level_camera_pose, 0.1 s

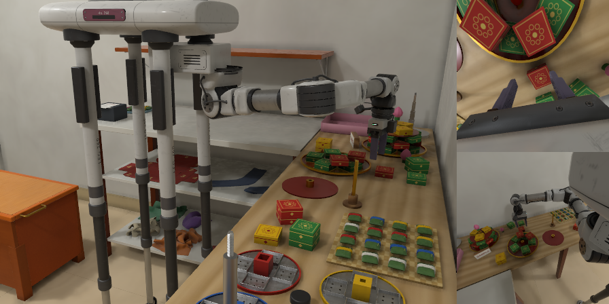R 492 403 1271, 0 100 0, 62 0 79, 67. Base. Camera 479, 0 30 95, 100 -1 0
R623601568500600500562500579067 B500500500

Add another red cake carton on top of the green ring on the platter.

R627602567500600499550501587067
